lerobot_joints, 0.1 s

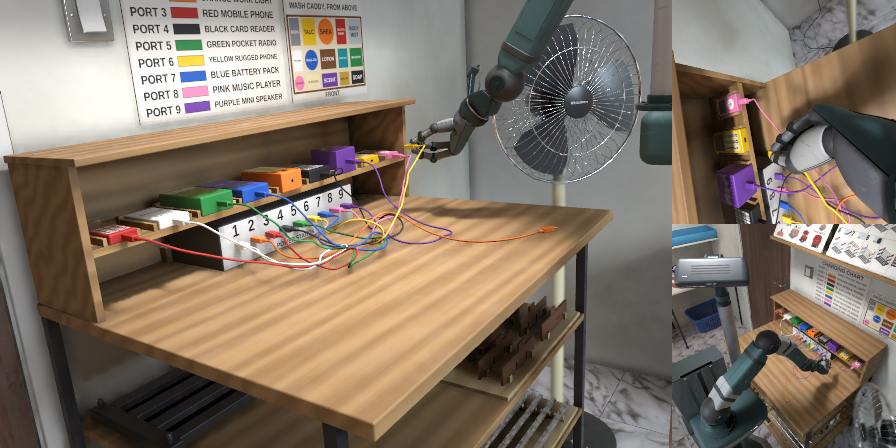R joints -88 44 104 -18 141, 74 685 944, -35 93 -15, 50 5 -86, 0, tips 17 40 123, 23 51 124, 6 57 124. Torso joints 645. Base. Camera -1064 6 1117, 75 61 -25, 61 -79 -8
{"j1.pos": -88.1, "j2.pos": 43.9, "j3.pos": 104.0, "j4.pos": -18.2, "j5.pos": 141.0, "grip.pos": 0, "thumb_x.pos": 16.9, "thumb_y.pos": 40.4, "thumb_z.pos": 123.4, "index_x.pos": 23.3, "index_y.pos": 51.3, "index_z.pos": 124.5, "middle_x.pos": 6.4, "middle_y.pos": 57.4, "middle_z.pos": 124.5, "t1.pos": 645.4, "forward.pos": 0.0, "left.pos": 0.0, "turn_left.pos": 0.0}

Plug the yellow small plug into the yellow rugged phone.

{"j1.pos": -87.7, "j2.pos": 46.6, "j3.pos": 100.0, "j4.pos": -17.5, "j5.pos": 140.3, "grip.pos": 0, "thumb_x.pos": 15.0, "thumb_y.pos": 49.9, "thumb_z.pos": 120.3, "index_x.pos": 23.0, "index_y.pos": 50.1, "index_z.pos": 124.0, "middle_x.pos": 6.0, "middle_y.pos": 48.6, "middle_z.pos": 120.9, "t1.pos": 645.4, "forward.pos": 0.2, "left.pos": 0.0, "turn_left.pos": 0.0}
